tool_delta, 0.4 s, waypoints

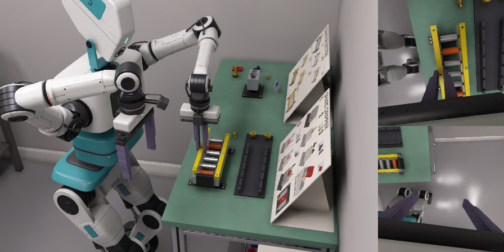R -173 811 1021, 0 100 0, -40 0 -92, 128. L -1 1019 1343, 0 100 0, 97 0 -23, 13. Base. Camera 1956, -3 57 82, 100 5 0

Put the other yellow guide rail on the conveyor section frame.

L500499507500500500487 B500500500
